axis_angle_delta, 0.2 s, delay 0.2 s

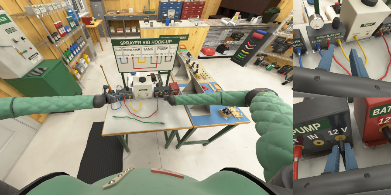R 855 -235 55, 80 5 -59, 7 -100 0, 13. L 712 231 231, 76 -35 -54, -42 -91 0, 34. Base. Head -1 48. Camera 143 -1 835, 66 -2 -75, -2 -100 0

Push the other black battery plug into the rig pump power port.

right position: 0.5 0.1 0.0; rotation: 0.02 -0.97 0.23 0.1; gripper: 0.0
left position: 0.0 0.0 0.0
